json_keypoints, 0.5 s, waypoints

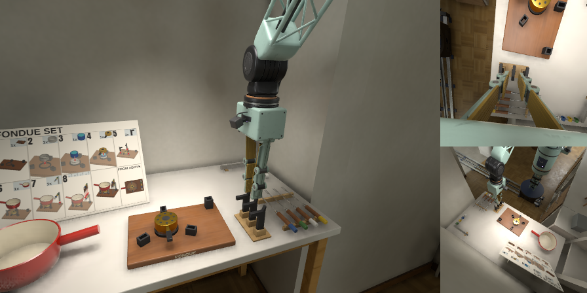R 985 -103 856, 0 0 -100, 100 0 0, 28. Camera 462 223 1200, 87 -36 -34, -37 -93 3
{"arm": {"points": [985.1, -102.8, 976.1, 961.5, -102.6, 856.0, 1009.2, -102.5, 856.1]}}

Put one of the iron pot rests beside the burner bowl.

{"arm": {"points": [984.3, -100.7, 924.7, 960.9, -100.6, 804.6, 1008.6, -100.6, 804.8]}}
